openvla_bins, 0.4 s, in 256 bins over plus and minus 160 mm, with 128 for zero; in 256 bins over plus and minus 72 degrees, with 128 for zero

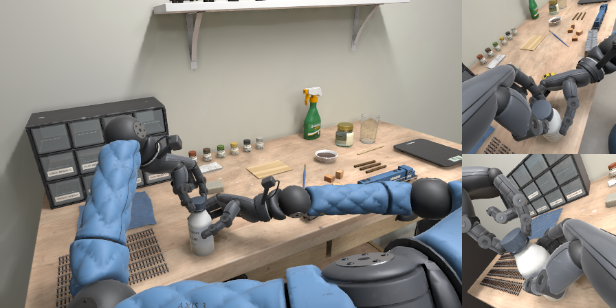R -70 163 729, -79 53 -29, -51 -32 80, 46, tips 17 12 124, 26 74 125, 6 75 125, -15 74 121. L -77 103 703, 36 91 22, -28 33 -90, 15, tips 13 -24 123, 25 -66 124, 6 -44 72, -13 -40 64. Camera 498, -5 -92 -39

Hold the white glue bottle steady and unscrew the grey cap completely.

128 128 128 128 128 128 82 128 128 128 128 128 128 128 128 128 128 128 128 127 129 126 125 80 109 1 131 117 123 128 138 121 128 128 125 128 128 126
